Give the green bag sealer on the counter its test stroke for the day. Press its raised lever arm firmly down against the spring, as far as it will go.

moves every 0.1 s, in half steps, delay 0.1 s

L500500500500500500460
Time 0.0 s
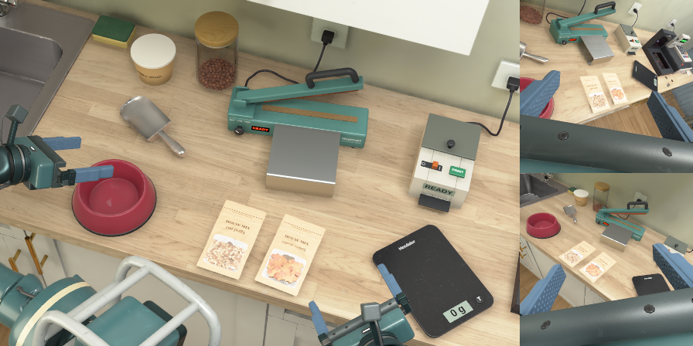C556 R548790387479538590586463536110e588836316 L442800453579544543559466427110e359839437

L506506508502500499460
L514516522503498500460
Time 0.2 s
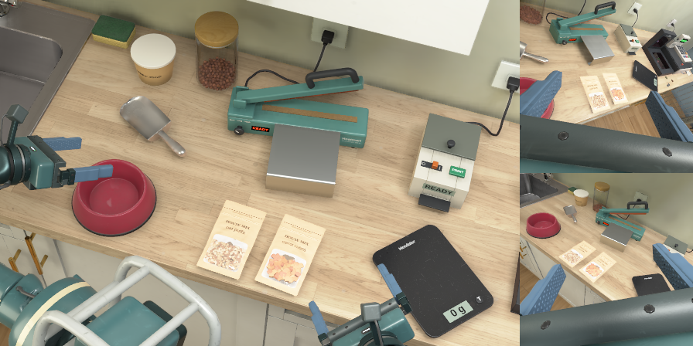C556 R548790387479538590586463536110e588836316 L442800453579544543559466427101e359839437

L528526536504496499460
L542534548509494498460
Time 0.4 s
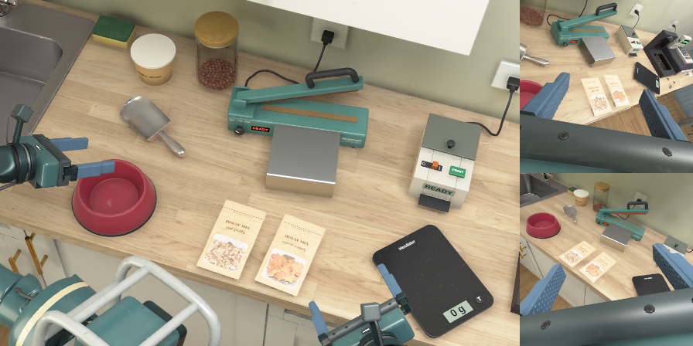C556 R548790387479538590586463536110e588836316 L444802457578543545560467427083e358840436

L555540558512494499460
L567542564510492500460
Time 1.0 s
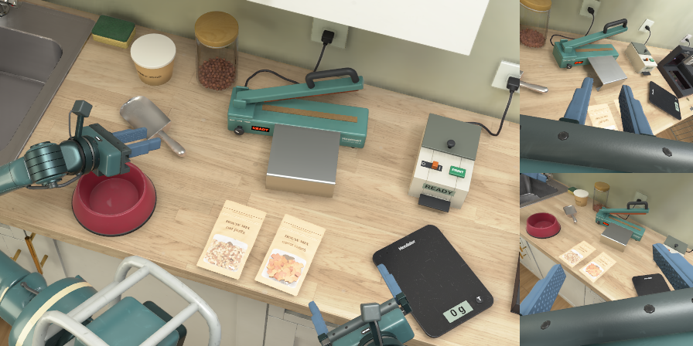C556 R548790386479538590586463536110e588836316 L467815476575536556565474429029e364840445

L592524553513492497500e598532581
L595520551513490497500e602532570
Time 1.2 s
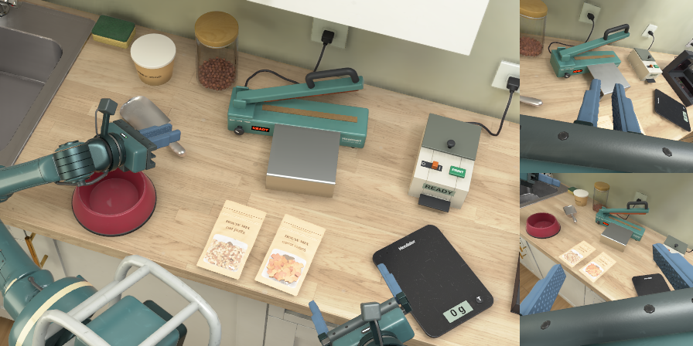C556 R548790387479538590586463536110e588836316 L477818483573533559567477430011e375844455

L595518551512490499500
L596516549512490499500
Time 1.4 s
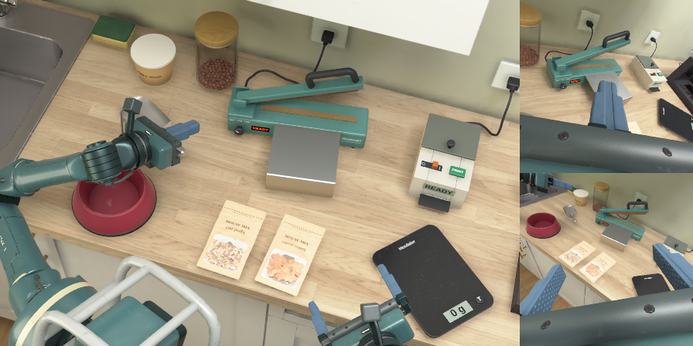C556 R548790387479538590586463536110e588836316 L487820488571530563570480431000e386847463

L596512549510490497500
L598510551510492497500
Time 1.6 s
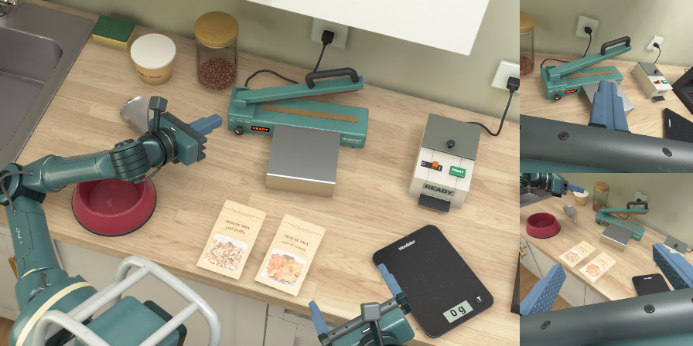C556 R548790387479538590586463536110e588836316 L498822493569527567572483433000e397850468

L596510552512492499500
L594510554512490499500
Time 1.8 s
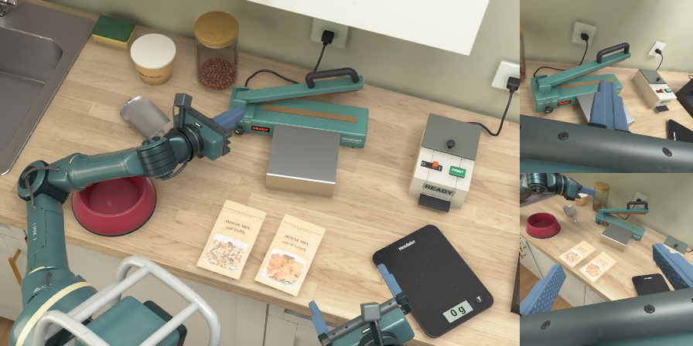C556 R548790387479538590586463536110e588836316 L508823499567524570574485434000e408853471

L594508556512490499500e588506506
L594506559512490499500e584498501
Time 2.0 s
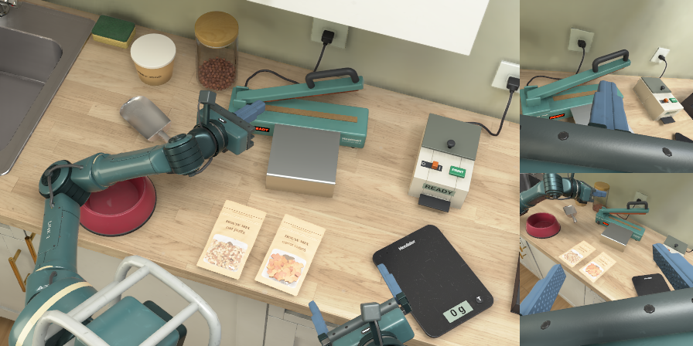C556 R548790387479538590586463536110e588836316 L519824505565521573576487436000e419854472

L584506556510492500500
L573504552509492498500
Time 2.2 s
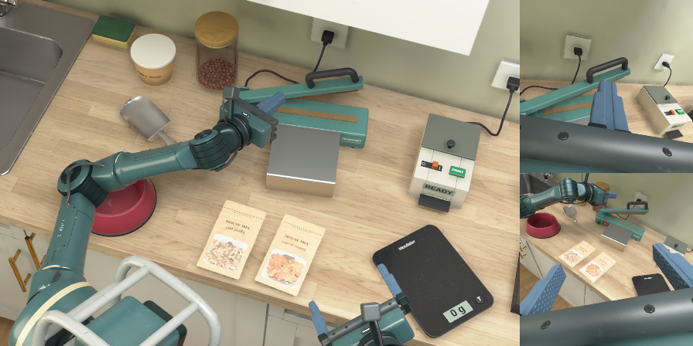C556 R548790387479538590586463536110e588836316 L529825512562518576578490438000e428854473

L555504546508494497500
L540502535504496499500
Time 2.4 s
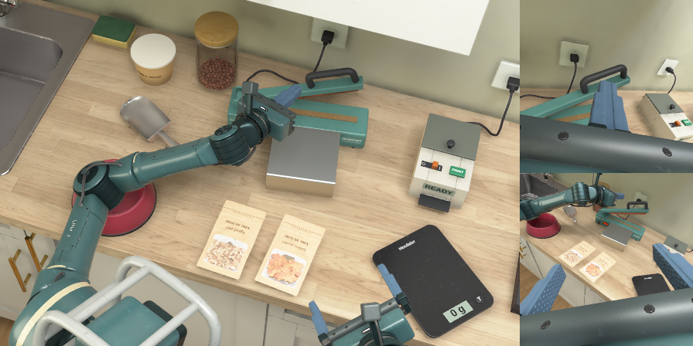C556 R548790387479538590586463536110e588836316 L536825517560516578580492440000e436853472

L521500521503496500500
L509500508
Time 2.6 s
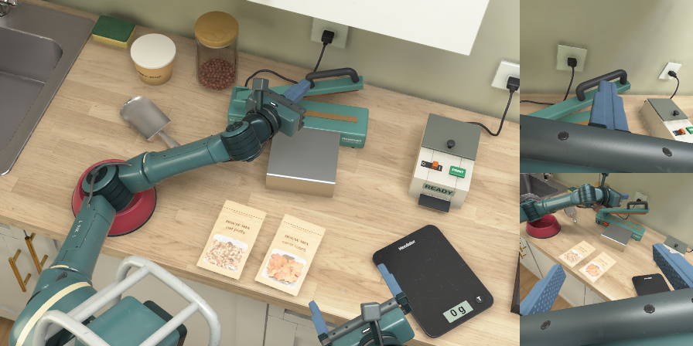C556 R548790387479538590586463536110e588836316 L540825520559514579580493441000e440853471

hold
hold
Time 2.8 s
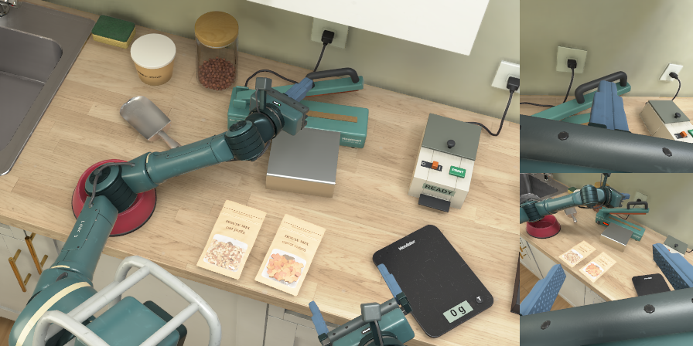C556 R548790387479538590586463536110e588836316 L540825521559514580581493442000e442853471

L501500502
L507500510
L516498523
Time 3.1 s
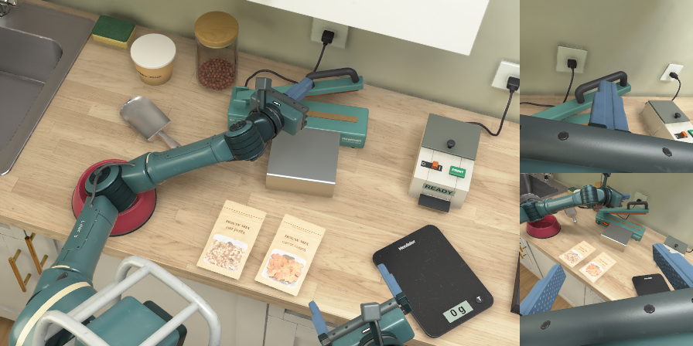C556 R548790387479538590586463536110e588836316 L540826521559514580581493442000e442853471

L529500541
L537502555
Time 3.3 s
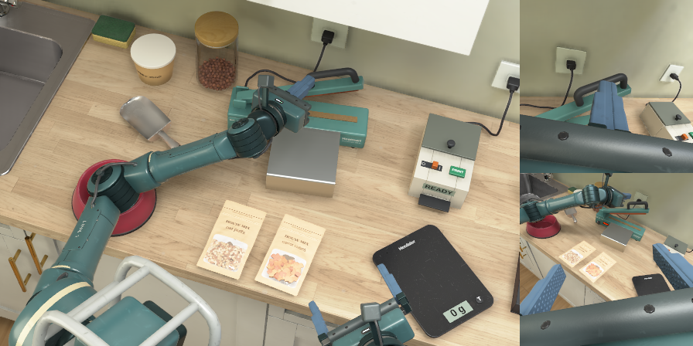C556 R548790387479538590586463536110e588836316 L542825523559514580581493442000e444852470

L543506565
L545514569e549468482
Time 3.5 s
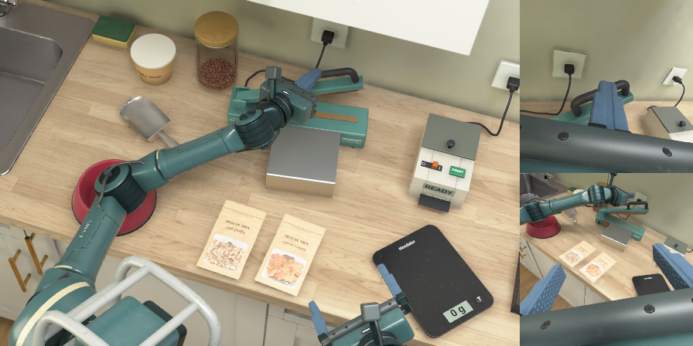C556 R548790387479538590586463536110e588836316 L546826529559514580581493442000e448851469

L540522555e546466485
Re500500500 L532526538e535476483
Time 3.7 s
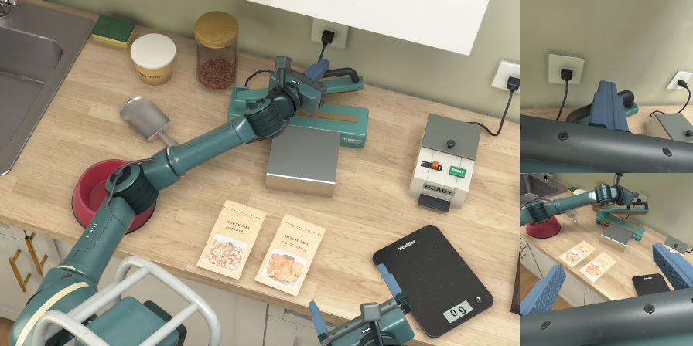C556 R548790387479538590586463536110e588836317 L551827537559514580581493442000e454847467

L525530519e526488488
L519534505e515494493
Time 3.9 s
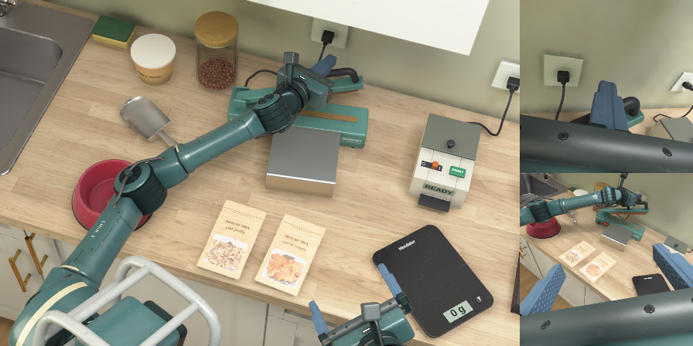C556 R548790387479538590586463536110e588836317 L555830541559514580581493442000e458845465

L520540500e512500493
L522550499e514504492
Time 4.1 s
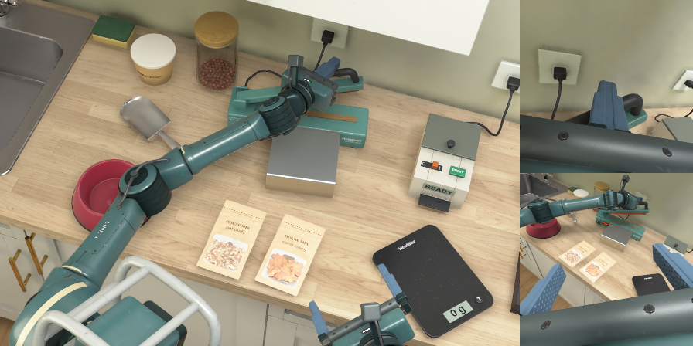C556 R548790387479538590586463536110e588836316 L557834542559514580581493442000e460844464

L522560499e515506491
L518564501e514510492
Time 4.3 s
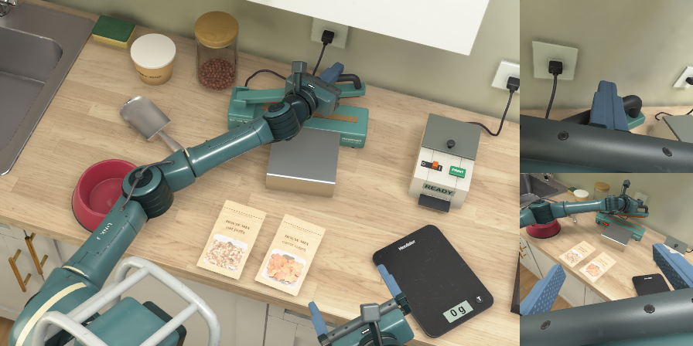C556 R548790386479538590586463536110e588836316 L560838542559513580581493442000e462844463

L514566502498500501500e514514492
L510566503e514510495
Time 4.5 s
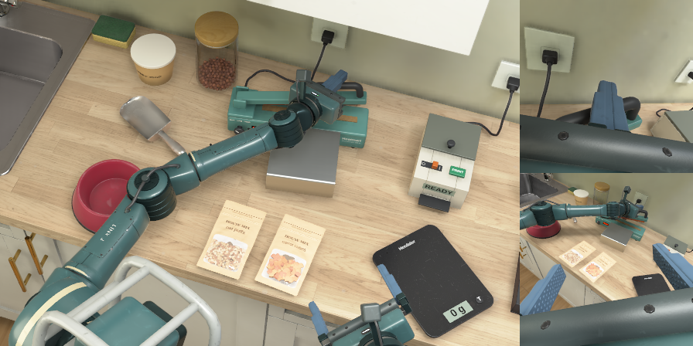C556 R548790386479538590586463536110e588836316 L562844542559513580581493441000e464845462

L505558504e512504496
L505550504e511500491
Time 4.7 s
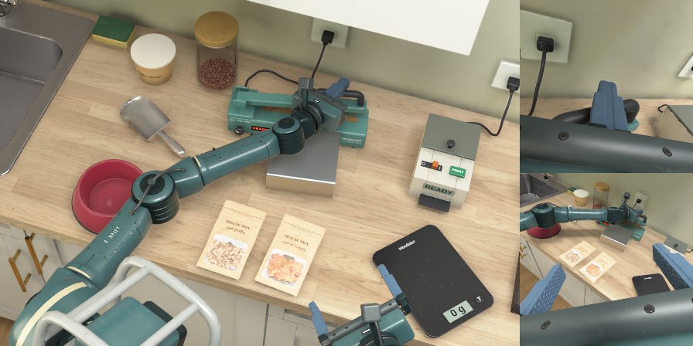C556 R548790386479538590586463536110e588836316 L564850541559513579580492441000e466846461

L502546506e508502491
L501548504e508508494
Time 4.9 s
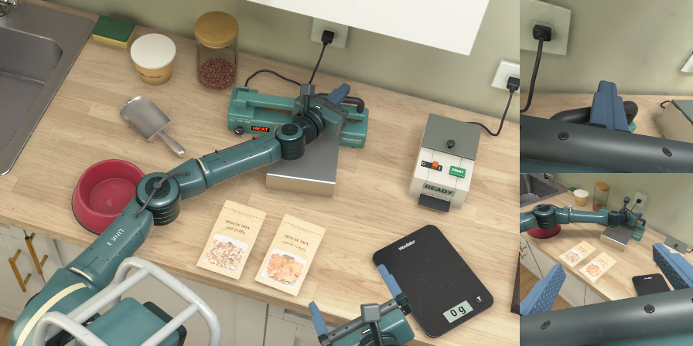C556 R548790386479538590586463536110e588836317 L565854541559512580581493441000e467845460

L504560505e511514491
L505570506e510514490
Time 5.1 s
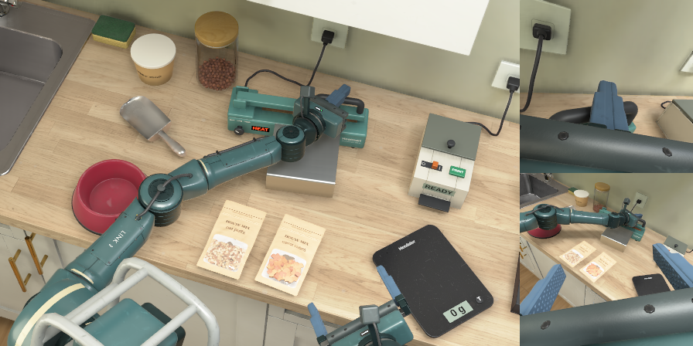C556 R547790386479538590586463536110e588836316 L565854541559511580581493441000e468845460

L506572505e510520493
L505574506491500505500
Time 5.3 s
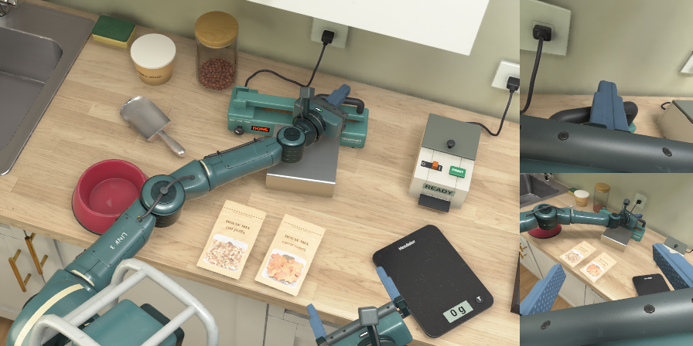C556 R547790385479537590586463536110e588836316 L565853541559510580581493441000e469844459

hold
hold
